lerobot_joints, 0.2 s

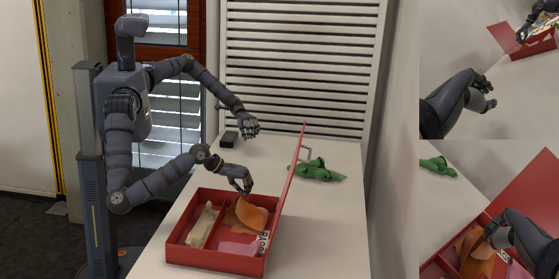R joints 2 39 2 124 30 -67 16, 519 -314 912, 30 2 -95, 95 8 31, 0, tips 16 42 123, 21 54 125, 4 52 124, -12 48 122, -27 51 109. L joints 93 63 -126 91 15 36 68, 540 226 907, 16 -54 -83, -47 69 -55, 21, tips 15 -28 125, 21 -64 126, 4 -65 126, -13 -64 121, -28 -67 110. Torso joints 681. Base. Camera 482 -1882 1747, -5 92 -38, 100 6 0
{"right_j1.pos": 2.3, "right_j2.pos": 38.8, "right_j3.pos": 2.3, "right_j4.pos": 124.3, "right_j5.pos": 30.3, "right_j6.pos": -66.8, "right_j7.pos": 16.3, "right_grip.pos": 0, "right_thumb_x.pos": 16.1, "right_thumb_y.pos": 42.3, "right_thumb_z.pos": 122.5, "right_index_x.pos": 20.7, "right_index_y.pos": 54.1, "right_index_z.pos": 125.4, "right_middle_x.pos": 4.3, "right_middle_y.pos": 52.1, "right_middle_z.pos": 124.2, "right_ring_x.pos": -12.5, "right_ring_y.pos": 48.2, "right_ring_z.pos": 121.7, "right_little_x.pos": -27.4, "right_little_y.pos": 50.6, "right_little_z.pos": 109.4, "left_j1.pos": 93.1, "left_j2.pos": 63.3, "left_j3.pos": -125.9, "left_j4.pos": 91.4, "left_j5.pos": 14.5, "left_j6.pos": 35.6, "left_j7.pos": 67.9, "left_grip.pos": 22, "left_thumb_x.pos": 15.2, "left_thumb_y.pos": -28.4, "left_thumb_z.pos": 125.0, "left_index_x.pos": 21.0, "left_index_y.pos": -64.1, "left_index_z.pos": 125.7, "left_middle_x.pos": 4.1, "left_middle_y.pos": -64.6, "left_middle_z.pos": 125.5, "left_ring_x.pos": -12.7, "left_ring_y.pos": -64.5, "left_ring_z.pos": 121.3, "left_little_x.pos": -27.6, "left_little_y.pos": -67.3, "left_little_z.pos": 109.6, "t1.pos": 680.6, "forward.pos": 0.0, "left.pos": 0.0, "turn_left.pos": 0.0}

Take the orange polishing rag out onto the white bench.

{"right_j1.pos": 3.2, "right_j2.pos": 38.9, "right_j3.pos": 2.8, "right_j4.pos": 125.1, "right_j5.pos": 30.3, "right_j6.pos": -68.5, "right_j7.pos": 17.5, "right_grip.pos": 0, "right_thumb_x.pos": 17.0, "right_thumb_y.pos": 56.3, "right_thumb_z.pos": 116.4, "right_index_x.pos": 20.0, "right_index_y.pos": 43.4, "right_index_z.pos": 121.1, "right_middle_x.pos": 4.7, "right_middle_y.pos": 48.4, "right_middle_z.pos": 122.7, "right_ring_x.pos": -12.5, "right_ring_y.pos": 48.1, "right_ring_z.pos": 121.7, "right_little_x.pos": -27.1, "right_little_y.pos": 51.5, "right_little_z.pos": 109.4, "left_j1.pos": 93.1, "left_j2.pos": 63.4, "left_j3.pos": -125.9, "left_j4.pos": 91.5, "left_j5.pos": 14.5, "left_j6.pos": 35.5, "left_j7.pos": 67.9, "left_grip.pos": 22, "left_thumb_x.pos": 15.1, "left_thumb_y.pos": -28.7, "left_thumb_z.pos": 124.9, "left_index_x.pos": 21.0, "left_index_y.pos": -64.1, "left_index_z.pos": 125.7, "left_middle_x.pos": 4.1, "left_middle_y.pos": -64.7, "left_middle_z.pos": 125.5, "left_ring_x.pos": -12.7, "left_ring_y.pos": -64.5, "left_ring_z.pos": 121.3, "left_little_x.pos": -27.6, "left_little_y.pos": -67.3, "left_little_z.pos": 109.6, "t1.pos": 680.6, "forward.pos": 0.0, "left.pos": 0.0, "turn_left.pos": 0.0}
